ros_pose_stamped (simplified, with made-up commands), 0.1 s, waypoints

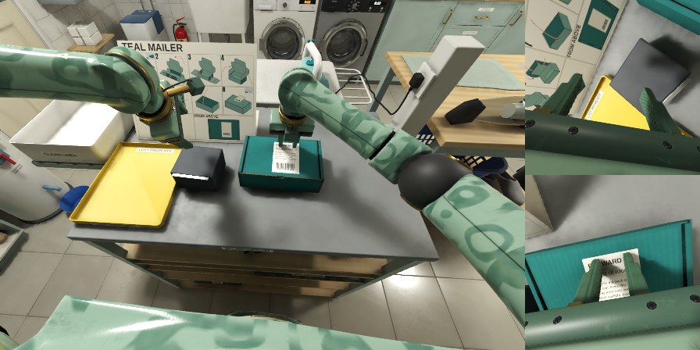R 586 -16 84, 24 1 -97, 3 -100 -1, 30. L 512 245 180, 51 0 -86, -83 -28 -49, 80. Base. Head 6 53. Camera 132 9 526, 59 7 -80, 11 -99 0
right_pose: {position: {x: 0.5860, y: -0.0160, z: 0.0842}, orientation: {x: -0.992, y: -0.016, z: -0.122, w: 0.005}}
right_gripper: {position: 0.0301}
left_pose: {position: {x: 0.5116, y: 0.2453, z: 0.1799}, orientation: {x: -0.772, y: 0.579, z: -0.210, w: 0.160}}
left_gripper: {position: 0.0801}
base: {forward: 0.0000, left: 0.0000, turn_left: 0.000}
head: {pan: 0.112, tilt: 0.930}

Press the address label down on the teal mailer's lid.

right_pose: {position: {x: 0.5857, y: -0.0163, z: 0.0824}, orientation: {x: -0.992, y: -0.019, z: -0.125, w: 0.007}}
left_pose: {position: {x: 0.5117, y: 0.2454, z: 0.1798}, orientation: {x: -0.770, y: 0.581, z: -0.209, w: 0.162}}
base: {forward: 0.0000, left: 0.0003, turn_left: 0.000}
head: {pan: 0.110, tilt: 0.926}
